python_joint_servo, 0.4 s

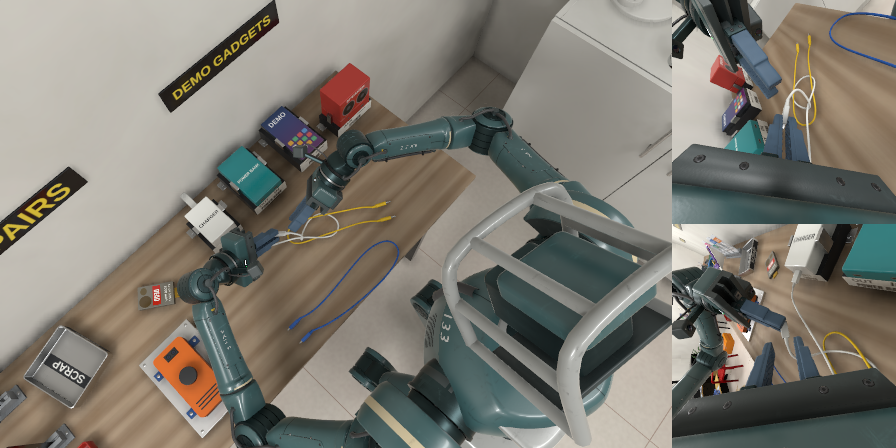R joints 64 29 -67 96 -88 52 22, 488 53 127, 10 81 -58, 56 -52 -64, 28. L joints 41 34 -29 89 -82 79 -120, 507 109 108, 3 -85 -52, -49 44 -75, 6. Torso joints 339. Base. Camera 170 222 1053, 25 -23 -94, -73 -69 -3
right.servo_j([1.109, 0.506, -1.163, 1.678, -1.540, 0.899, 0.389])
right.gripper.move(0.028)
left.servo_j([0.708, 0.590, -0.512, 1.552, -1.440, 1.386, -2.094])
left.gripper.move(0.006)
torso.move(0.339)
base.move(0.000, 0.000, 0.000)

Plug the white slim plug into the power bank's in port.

right.servo_j([1.106, 0.495, -1.168, 1.670, -1.549, 0.893, 0.391])
left.servo_j([0.715, 0.580, -0.515, 1.556, -1.439, 1.386, -2.105])
left.gripper.move(0.000)
